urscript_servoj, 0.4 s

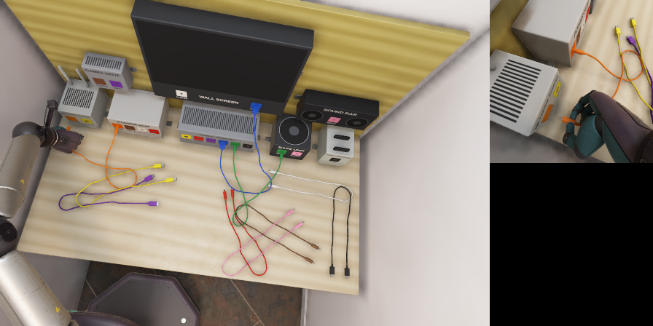R joints -37 64 -19 57 4 45 134, 709 299 53, 44 52 -74, -1 -82 -58, 0, tips 19 36 106, 19 56 108, 7 45 63, -10 43 56, -22 42 51. Torso joints 621. Base. Camera 310 -265 1158, 33 -6 -94, 12 -99 11
servoj([-0.6397, 1.1119, -0.3300, 0.9908, 0.0726, 0.7923, 2.3350])
rq_move(255)
set_thumb([0.019, 0.036, 0.106])
set_index([0.019, 0.056, 0.108])
set_middle([0.007, 0.045, 0.063])
set_ring([-0.010, 0.043, 0.056])
set_little([-0.022, 0.042, 0.051])
set_torso([0.621])
set_base([0.000, 0.000, 0.0000])

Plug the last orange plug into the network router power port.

servoj([-0.6468, 1.1380, -0.3538, 0.9566, 0.0656, 0.7792, 2.3696])
set_thumb([0.020, 0.044, 0.102])
set_index([0.019, 0.048, 0.104])
set_ring([-0.011, 0.043, 0.055])
set_little([-0.021, 0.042, 0.051])
set_base([0.000, 0.000, -0.0003])
